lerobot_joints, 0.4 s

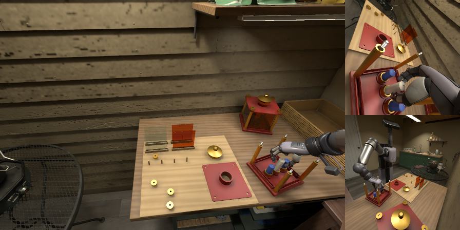R joints 130 34 -29 68 -134 65 63, 491 -431 83, 1 0 -100, 66 75 1, 29, tips 13 18 104, 20 60 105, 6 60 105, -8 34 54. Torso joints 738. Base. Camera 137 -5 594, 79 -2 -61, -2 -100 0
{"j1.pos": 130.3, "j2.pos": 34.4, "j3.pos": -29.3, "j4.pos": 67.9, "j5.pos": -134.0, "j6.pos": 64.8, "j7.pos": 63.1, "grip.pos": 36, "thumb_x.pos": 12.8, "thumb_y.pos": 18.5, "thumb_z.pos": 104.4, "index_x.pos": 20.4, "index_y.pos": 59.7, "index_z.pos": 104.8, "middle_x.pos": 5.8, "middle_y.pos": 60.2, "middle_z.pos": 105.4, "ring_x.pos": -8.1, "ring_y.pos": 33.9, "ring_z.pos": 53.8, "t1.pos": 738.0, "forward.pos": 0.0, "left.pos": 0.0, "turn_left.pos": 0.0}

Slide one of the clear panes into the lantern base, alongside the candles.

{"j1.pos": 135.5, "j2.pos": 31.4, "j3.pos": -33.1, "j4.pos": 67.8, "j5.pos": -134.8, "j6.pos": 69.2, "j7.pos": 66.7, "grip.pos": 36, "thumb_x.pos": 13.1, "thumb_y.pos": 18.5, "thumb_z.pos": 104.4, "index_x.pos": 20.4, "index_y.pos": 59.8, "index_z.pos": 104.8, "middle_x.pos": 5.9, "middle_y.pos": 60.8, "middle_z.pos": 105.3, "ring_x.pos": -8.1, "ring_y.pos": 33.5, "ring_z.pos": 55.7, "t1.pos": 738.1, "forward.pos": -0.1, "left.pos": -0.2, "turn_left.pos": 0.0}
